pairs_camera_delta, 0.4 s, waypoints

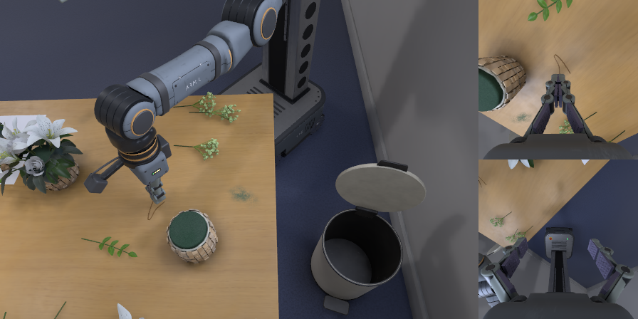R -352 -324 582, 8 51 85, -68 -60 43, 106. L -168 71 627, -2 61 79, -69 -58 43, 0. Camera 1354, -8 -52 -85

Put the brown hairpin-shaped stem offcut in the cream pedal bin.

R: position x=+0 y=+0 z=+0 rotation rx=-0.1 ry=+0.0 rz=+0.0 | L: position x=-20 y=+21 z=+8 rotation rx=-6.8 ry=-16.7 rz=-20.5 grip=+29
